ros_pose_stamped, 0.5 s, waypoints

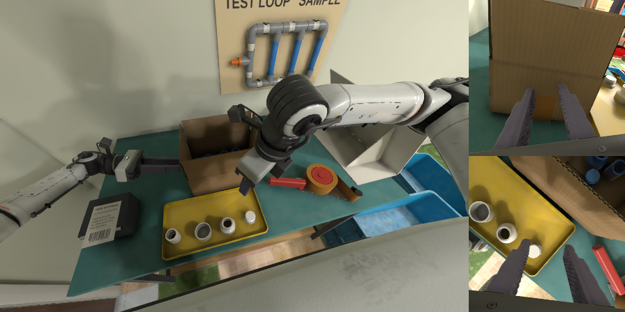R 341 -114 968, 15 10 -98, 54 -84 0, 50. L 520 101 887, -7 -97 -24, -95 -1 32, 35. Base. Head -14 50. Camera 145 -19 1338, 62 -16 -77, -24 -97 0
right_pose: {position: {x: 0.3410, y: -0.1141, z: 0.9681}, orientation: {x: -0.956, y: -0.279, z: -0.089, w: 0.027}}
right_gripper: {position: 0.0499}
left_pose: {position: {x: 0.5198, y: 0.1013, z: 0.8874}, orientation: {x: 0.623, y: -0.479, z: 0.338, w: 0.517}}
left_gripper: {position: 0.0350}
base: {forward: 0.0000, left: 0.0000, turn_left: 0.000}
head: {pan: -0.245, tilt: 0.874}

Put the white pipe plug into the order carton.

right_pose: {position: {x: 0.2999, y: -0.1123, z: 0.8710}, orientation: {x: -0.915, y: -0.396, z: -0.073, w: 0.030}}
left_pose: {position: {x: 0.5199, y: 0.1016, z: 0.8875}, orientation: {x: 0.623, y: -0.479, z: 0.338, w: 0.517}}
base: {forward: -0.0001, left: 0.0000, turn_left: 0.000}
